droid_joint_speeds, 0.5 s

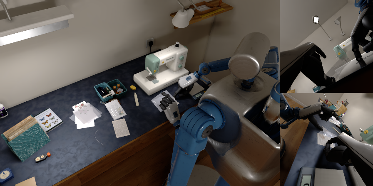R joints 60 65 -91 113 87 -31 -32, 572 -233 8, 3 6 -100, 36 93 7, 0, tips 46 110 134, 41 156 173, 8 57 91, -14 53 84, -31 54 77. L joints -8 12 -48 98 53 58 -62, 576 -20 75, 99 0 -14, -14 0 -99, 65, tips 21 -8 177, 21 -127 178, 9 -62 106, -14 -57 94, -31 -56 84. Torso joints 380. Camera -285 831 1328, 57 -42 -70, -57 -82 3

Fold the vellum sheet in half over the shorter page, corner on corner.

[-0.01, 0.01, 0.00, 0.04, -0.14, 0.03, 0.19, 1.00, 0.000, 0.000, 0.000, 0.000, 0.000, 0.000, 0.000, 0.000, 0.000, 0.000, 0.000, 0.000, 0.000, 0.000, 0.000, 0.00, 0.00, 0.00, 0.01, 0.00, -0.01, 0.00, 0.45, 0.000, 0.005, 0.000, 0.000, 0.000, 0.000, 0.000, 0.000, 0.000, 0.000, 0.000, 0.000, 0.000, 0.000, 0.000, 0.000]
